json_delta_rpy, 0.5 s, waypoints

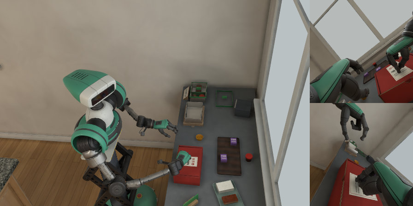R 490 2 96, 12 41 -90, 24 87 43, 0, tips 16 50 119, 27 50 126, 5 40 120, -10 42 60, -21 40 54. L 407 129 189, 62 1 -78, -78 0 -62, 50, tips 14 -14 124, 24 -79 125, 6 -79 125, -10 -40 66, -21 -39 59. Base. Camera 669 -1221 1607, -19 74 -64, 98 17 -10

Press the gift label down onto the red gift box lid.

{"right": {"position": {"x": 0.7, "y": -23.0, "z": -7.1}, "thumb": {"thumb_x": -5.0, "thumb_y": -9.1, "thumb_z": 1.0}, "index": {"index_x": -0.3, "index_y": 0.9, "index_z": 0.0}, "middle": {"middle_x": -0.4, "middle_y": 9.1, "middle_z": 5.5}, "ring": {"ring_x": -0.1, "ring_y": 0.0, "ring_z": 0.6}, "little": {"little_x": 0.0, "little_y": 0.1, "little_z": 0.9}}, "left": {"position": {"x": 0.3, "y": -0.2, "z": 0.0}, "thumb": {"thumb_x": 0.1, "thumb_y": 0.2, "thumb_z": 0.0}, "index": {"index_x": 0.0, "index_y": -0.1, "index_z": 0.0}, "middle": {"middle_x": 0.0, "middle_y": -0.1, "middle_z": 0.0}, "ring": {"ring_x": 0.0, "ring_y": -0.1, "ring_z": 0.0}, "little": {"little_x": 0.4, "little_y": 0.0, "little_z": 0.1}}, "base": {"forward": 0.1, "left": -0.1, "turn_left": 0.0}}
